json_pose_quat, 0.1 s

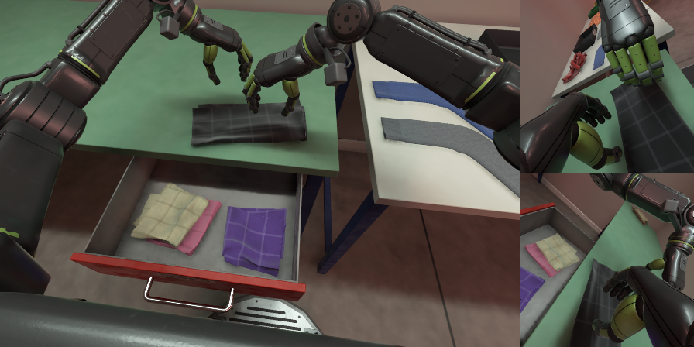R 511 38 928, 6 7 -100, 2 100 8, 48, tips 15 15 124, 21 78 125, 4 78 125, -13 79 121, -28 80 109. L 612 146 926, 2 -6 -100, -33 94 -6, 48, tips 15 -15 124, 21 -78 126, 4 -78 126, -12 -78 121, -27 -81 109. Base. Head 7 56. Camera 95 9 1295, 56 7 -83, 12 -99 0
{"right": {"position": [0.511, 0.038, 0.928], "rotation": [0.032, 0.013, 0.999, 0.037], "gripper": 0.048, "thumb": [0.015, 0.015, 0.124], "index": [0.021, 0.078, 0.125], "middle": [0.004, 0.078, 0.125], "ring": [-0.013, 0.079, 0.121], "little": [-0.028, 0.080, 0.109]}, "left": {"position": [0.612, 0.146, 0.926], "rotation": [0.006, -0.167, 0.986, -0.030], "gripper": 0.048, "thumb": [0.015, -0.015, 0.124], "index": [0.021, -0.078, 0.126], "middle": [0.004, -0.078, 0.126], "ring": [-0.012, -0.078, 0.121], "little": [-0.027, -0.081, 0.109]}, "base": [0.000, 0.000, 0.000], "head": [0.122, 0.971]}

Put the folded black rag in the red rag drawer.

{"right": {"position": [0.511, 0.063, 0.931], "rotation": [0.031, -0.049, 0.998, 0.021], "little": [-0.028, 0.081, 0.109]}, "left": {"position": [0.619, 0.123, 0.929], "rotation": [0.000, -0.128, 0.992, -0.013], "gripper": 0.049, "thumb": [0.015, -0.014, 0.124], "index": [0.021, -0.079, 0.126], "ring": [-0.012, -0.079, 0.121]}}
